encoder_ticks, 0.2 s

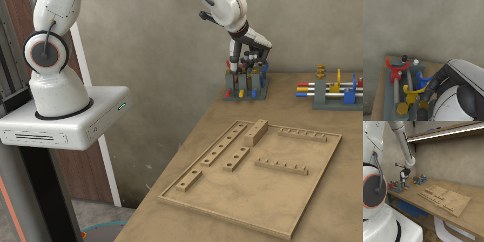R joints -30 28 107 51 37 -87, 503 409 94, -20 9 -98, 46 89 -1, 4, tips 24 46 154, 26 82 156, 9 61 92, -14 58 83, -30 58 75. Torso joints 547. Base. Camera 798 -847 541, -36 83 -42, 93 34 -13
1708,2365,3269,2623,2472,1060,4,24,46,154,26,82,156,9,61,92,-14,58,83,-30,58,75,547,0,0,2048

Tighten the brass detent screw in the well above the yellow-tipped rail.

1658,2301,3371,2783,2241,1233,0,27,70,143,31,60,143,9,62,91,-15,59,81,-30,59,73,547,0,0,2048
